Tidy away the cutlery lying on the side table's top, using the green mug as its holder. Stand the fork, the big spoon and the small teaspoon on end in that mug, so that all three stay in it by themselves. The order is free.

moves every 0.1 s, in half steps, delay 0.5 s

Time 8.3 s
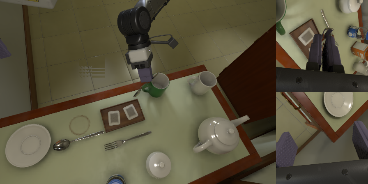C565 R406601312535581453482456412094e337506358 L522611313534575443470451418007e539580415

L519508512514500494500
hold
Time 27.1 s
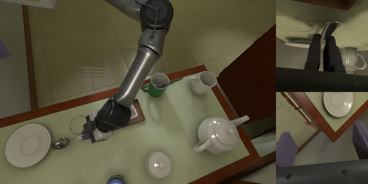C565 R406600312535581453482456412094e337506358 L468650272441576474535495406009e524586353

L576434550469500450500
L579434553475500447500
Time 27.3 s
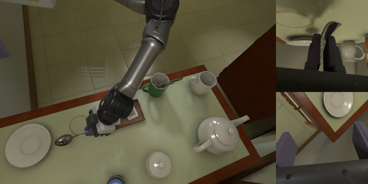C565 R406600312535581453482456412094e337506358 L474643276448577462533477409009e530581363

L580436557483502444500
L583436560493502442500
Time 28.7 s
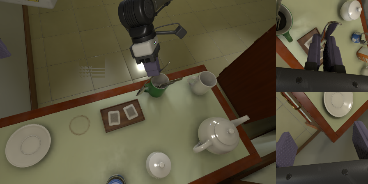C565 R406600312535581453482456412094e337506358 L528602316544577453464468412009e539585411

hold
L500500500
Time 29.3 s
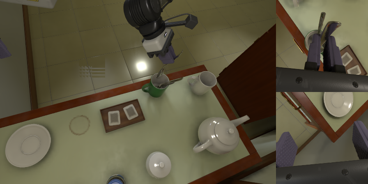C565 R406601312535581453482456412094e337506358 L538601326559576474460500408009e539585411

L501514499
L504528496
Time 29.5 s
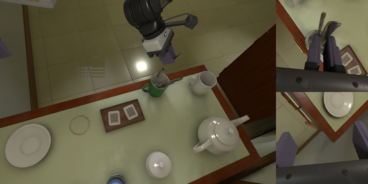C565 R406601312535581453482456412094e337506358 L538601326559576474460500408009e539585411

L504548498501500501500
L501564499500500503500
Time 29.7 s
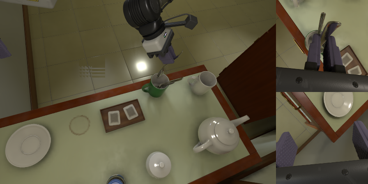C565 R406600312535581453482456412094e337506358 L538601325560576475460500408009e539585411

L503572500500500506500
L504572498503502508500e499506507
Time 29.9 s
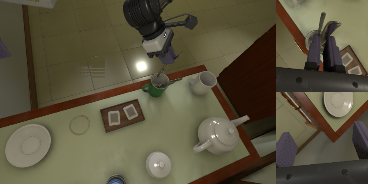C565 R406600312535581453482456412094e337506358 L538601325560576475460500408009e539585411

L504566498505502510500e500506506
L504556498503500508500e500502500
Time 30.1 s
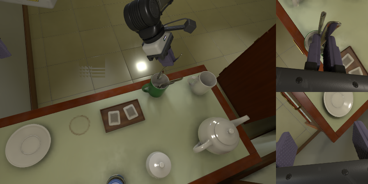C565 R406600312535581453482456412094e337506358 L538606325559576475461501408009e539585412

L503540500503500506500e500498497
L503526500502500504500e500502500
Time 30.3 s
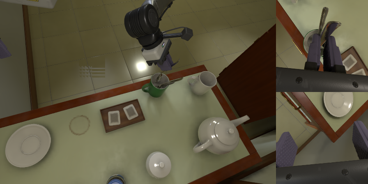C565 R406600312535581453482456412094e337506358 L538612325559577475461500408009e539585412

hold
L500504500
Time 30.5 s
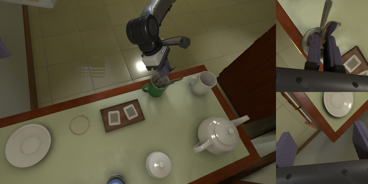C565 R406600312535581453482456412094e337506358 L539619325556579476460500408009e539585413

hold
L500500500
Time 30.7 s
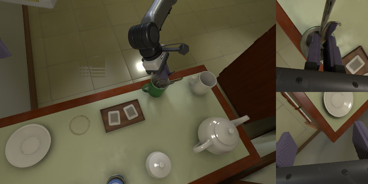C565 R406600312535581453482456412094e337506358 L539625325554581477460500408009e539585413

L500500500500500500514
hold
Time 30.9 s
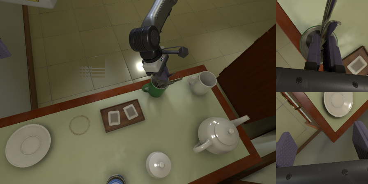C565 R406601312535581453482456412094e337506358 L539627324553582477460500408009e539585413

hold
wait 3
L500498500
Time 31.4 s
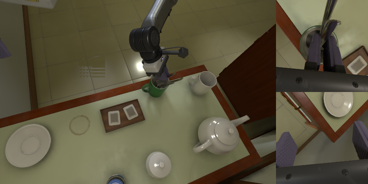C565 R406600312535581453482456412094e337506359 L539627324553582477460500408009e539585413

L496488502
L489476503
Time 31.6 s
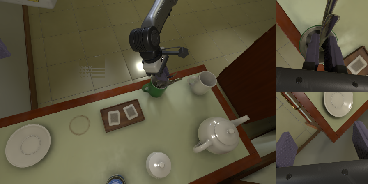C565 R406600312535581453482456412094e337506359 L539627324553582477460500408017e539585413

L481460509
L474448511500500500512
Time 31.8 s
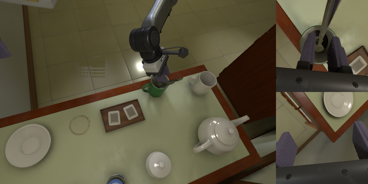C565 R406600312535581453482456412094e337506358 L539627324553582477460500408023e539585413

L469444513
L465446514
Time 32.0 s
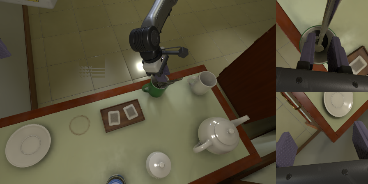C565 R406600312535581453482456412094e337506358 L539627324553582477460500408023e539585413

L462446514
L461450516
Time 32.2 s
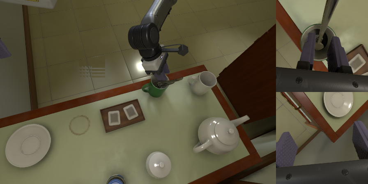C565 R406600312535581453482456412094e337506358 L537622325553582477460500408023e539585413

L462454514e501504484
L465460514
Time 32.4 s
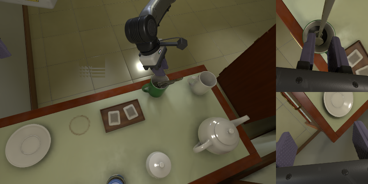C565 R406600312535581453482456412094e337506358 L535618326553582477460500408023e539585413

L471468511
L476476511
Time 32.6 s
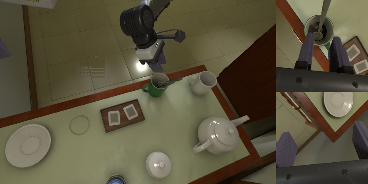C565 R406600312535581453482456412094e337506358 L531612328553582477460500408031e539585413

L486486506
hold
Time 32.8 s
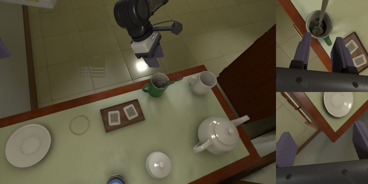C565 R406600312535581453482456412094e337506358 L527607330553582477460500408035e539584412

hold
hold
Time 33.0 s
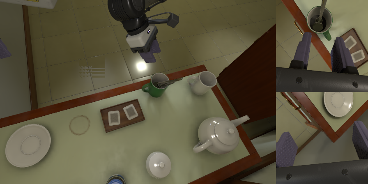C565 R406600312535581453482456412094e337506359 L524603331553582477460500408035e539585410

hold
L500500500
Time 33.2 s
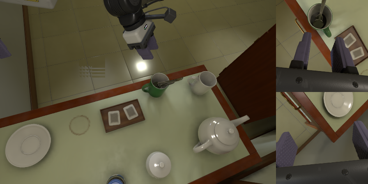C565 R406600312535581453482456412094e337506359 L521601332553582477460500408035e540585409

hold
hold
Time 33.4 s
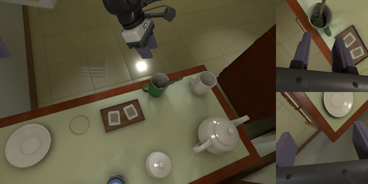C565 R406600312535581453482456412094e337506359 L521601332553582477460500408035e540584409

hold
hold
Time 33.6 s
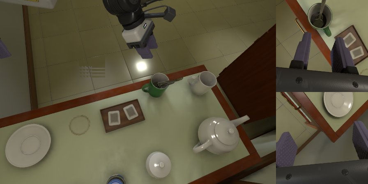C565 R406600312535581453482456412094e337506359 L521601332553582477460500408035e540584409

hold
hold
